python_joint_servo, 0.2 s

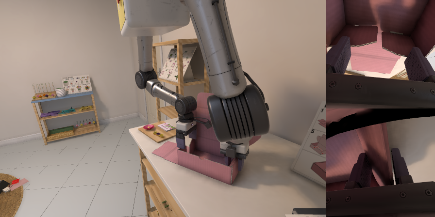R joints 5 24 -59 86 14 -70 19, 271 -140 842, 4 -5 -100, 60 -80 6, 37. L joints -4 19 -69 99 3 -79 17, 141 33 888, 1 -1 -100, -80 -60 0, 94. Torso joints 654. Base. Camera -136 -646 1293, 23 92 -31, 96 -27 -7
right.servo_j([0.085, 0.420, -1.035, 1.503, 0.244, -1.214, 0.327])
right.gripper.move(0.037)
left.servo_j([-0.067, 0.332, -1.200, 1.729, 0.053, -1.386, 0.289])
left.gripper.move(0.094)
torso.move(0.654)
base.move(0.000, 0.000, 0.000)

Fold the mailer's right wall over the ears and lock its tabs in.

right.servo_j([0.083, 0.405, -1.048, 1.480, 0.157, -1.227, 0.365])
right.gripper.move(0.030)
left.servo_j([-0.067, 0.332, -1.201, 1.707, 0.052, -1.372, 0.288])
